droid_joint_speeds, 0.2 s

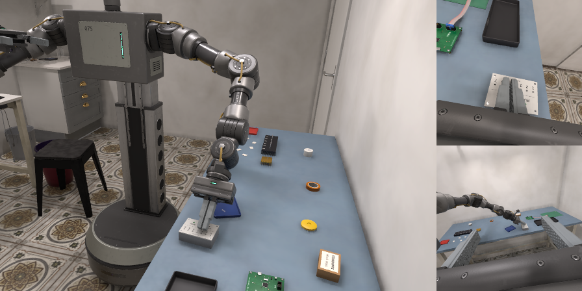R joints 50 37 -18 134 -57 6 -93, 435 -72 439, 16 98 -7, 98 -15 11, 110. L joints 66 64 -103 70 -3 -2 -88, 656 571 48, 78 -7 -62, -9 -100 0, 3. Torso joints 762. Camera 1260 738 549, -89 -20 -40, -24 97 4

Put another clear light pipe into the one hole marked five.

[0.00, 0.00, 0.00, 0.00, 0.00, 0.00, 0.00, 0.00, -0.01, -0.01, 0.00, -0.01, 0.02, 0.00, 0.00, 1.00, 0.000]
